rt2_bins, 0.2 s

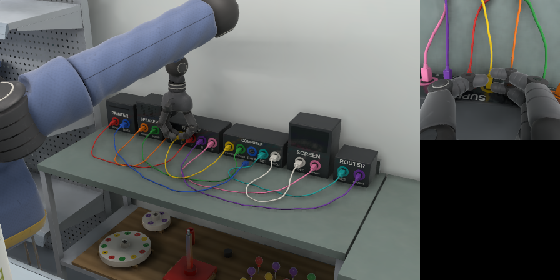R 808 19 42, -3 1 -100, -28 96 2, 3, tips 0 -15 159, 15 9 160, -15 12 160. Base. Camera -395 -1181 824, 68 60 -42, 65 -76 -2

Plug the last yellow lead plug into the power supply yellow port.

0 128 128 128 128 128 128 255 128 129 128 128 127 128 128 128 128 128 128 128
